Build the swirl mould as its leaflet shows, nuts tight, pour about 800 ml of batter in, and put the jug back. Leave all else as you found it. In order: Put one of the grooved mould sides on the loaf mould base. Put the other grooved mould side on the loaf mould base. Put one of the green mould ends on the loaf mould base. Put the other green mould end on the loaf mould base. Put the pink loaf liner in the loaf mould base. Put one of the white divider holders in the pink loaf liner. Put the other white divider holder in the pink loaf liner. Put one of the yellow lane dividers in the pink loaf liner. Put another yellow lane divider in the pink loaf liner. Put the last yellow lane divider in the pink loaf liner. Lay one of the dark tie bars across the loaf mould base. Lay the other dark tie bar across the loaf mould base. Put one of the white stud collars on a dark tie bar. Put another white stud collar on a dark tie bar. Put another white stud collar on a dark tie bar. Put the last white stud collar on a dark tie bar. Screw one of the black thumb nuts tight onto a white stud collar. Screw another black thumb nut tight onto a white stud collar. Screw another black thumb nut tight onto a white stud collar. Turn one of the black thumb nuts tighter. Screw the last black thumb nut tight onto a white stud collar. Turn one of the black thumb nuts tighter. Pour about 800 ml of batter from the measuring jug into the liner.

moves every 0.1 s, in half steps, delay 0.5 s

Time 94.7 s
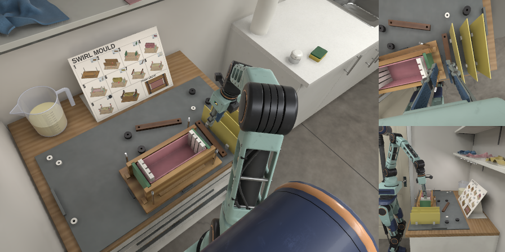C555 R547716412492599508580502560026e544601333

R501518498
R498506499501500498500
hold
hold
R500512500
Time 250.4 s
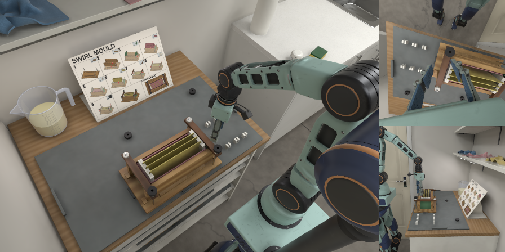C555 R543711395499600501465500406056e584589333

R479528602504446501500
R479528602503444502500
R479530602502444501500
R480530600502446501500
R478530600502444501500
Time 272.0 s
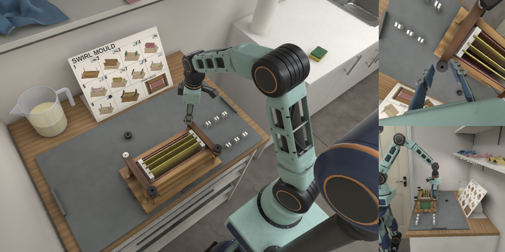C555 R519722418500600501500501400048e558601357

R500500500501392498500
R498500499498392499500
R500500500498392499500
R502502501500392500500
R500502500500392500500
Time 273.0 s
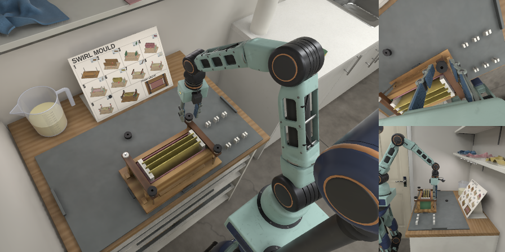C555 R519722418499600501589500547048e568602365

R500500497500392497500
R500500500501392498500
R500500500500392500500
R500500500500392500500
R502500501500406500460
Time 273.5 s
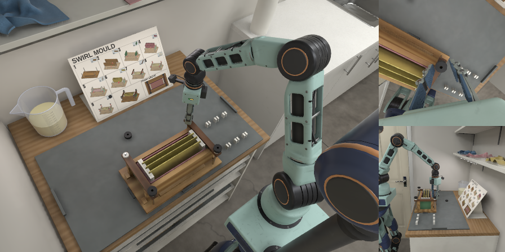C555 R519722418499600502506499600048e574603370

R500500500500478500460
R500502500500558500460
R498500499500598500465
R498500499499606502500
R497500500499606502500
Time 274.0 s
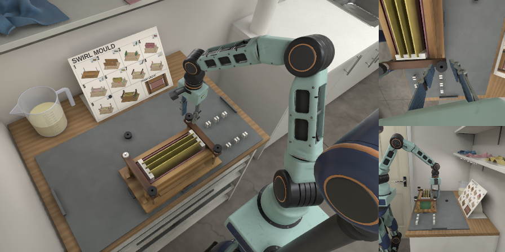C555 R519722418499600502419498559047e580605375

R497500500500604500500
R497500500500602500500e485494486
R496500502502604501500
R496500502500604503500
R498500503500606503500
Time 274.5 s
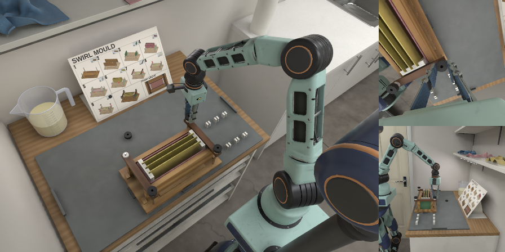C555 R519722418499600501467499594030e577604373

R498500503500602503500
R496498505502602501500
R498498506502604501500
R498498506502604501500
R499498504502604501500
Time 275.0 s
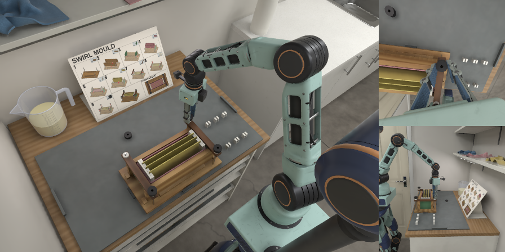C555 R519722418500600501559499580030e572602368

R501498506503604502500
R501498506503604502500
R501498506502604501500
R501498506502604501500
R502498504503602502500
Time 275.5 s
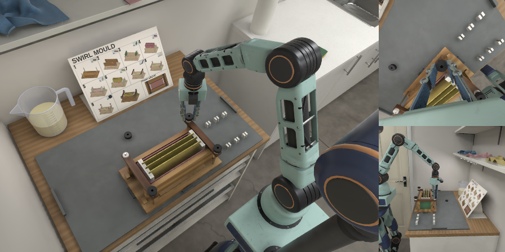C555 R519722418500600500599500488030e565601363

R502498504502604501500
R503498502502604501500e490498487
R503498502503602500500
R503498502503604500500
R503498500502606501500
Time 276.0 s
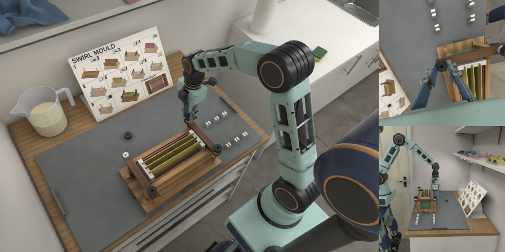C555 R519723418499600500545500411030e560601359

R503498500502596501500
R503496500503562500500
R501496498501522498500
hold
hold
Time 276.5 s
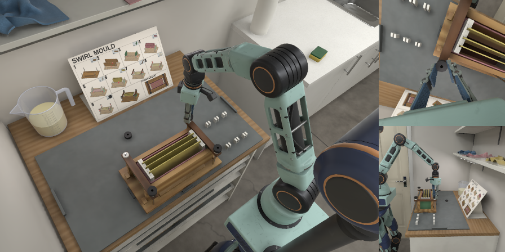C555 R519723418499600501452500412030e556602356

R501498498501484498518
R501498498501462498500
R501500498501432498500
R500502500500406500500
R502502501500394500500
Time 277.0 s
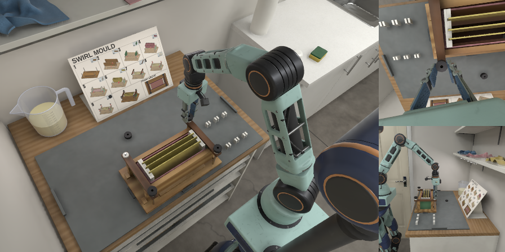C555 R519723419499600501430500429030e554602355

R502500501501392498500
R500500500501392498500
R498500499500392500500
R500500500500392500500e526500519
R502500501500392500500
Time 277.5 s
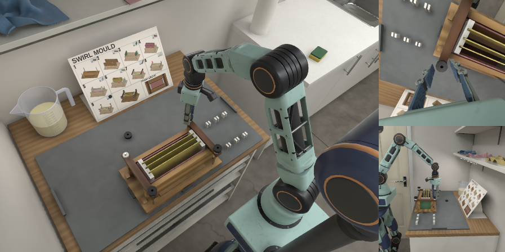C555 R519723418499600501490501400048e558601357

R502500501498392499500
R500500500500390497500
R500500500501392498500
R501500498500390500500
R501500498500390500500
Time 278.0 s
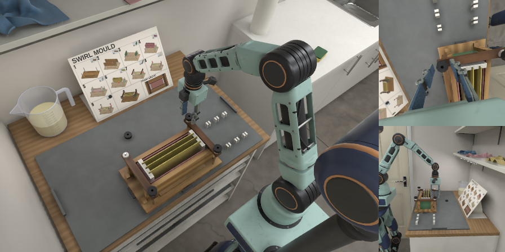C555 R519723418499600502580502440048e564601361

R500502500500390500500
R500502500500390500500
R500500500500392497500
R500500500500392497500e523506522
R499500502500392500500
